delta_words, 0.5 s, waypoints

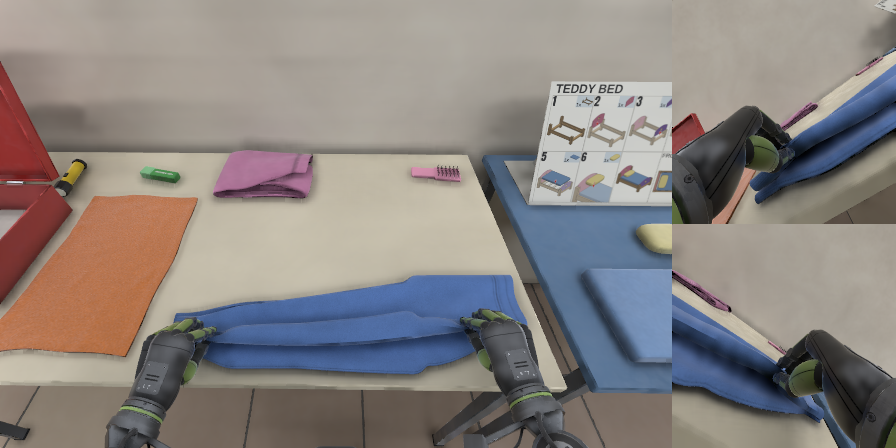R 242 561 258, -9 69 71, -9 -72 69, 0, tips 16 37 124, 22 53 127, 3 50 127, -12 47 121, -28 49 110. L -230 563 239, 13 69 71, -11 72 -69, 0, tips 16 -39 124, 22 -55 127, 1 -52 126, -13 -47 121, -28 -49 109. Base. Head 0 48. Camera 612, 0 74 67, 100 0 0

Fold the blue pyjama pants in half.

R right 1 away 2 tipaway 0t504536480i497475488m502489492r500502501l500503500 L down 1 away 1t504464481i496525489m503510494r500497501l500498501 B500500500
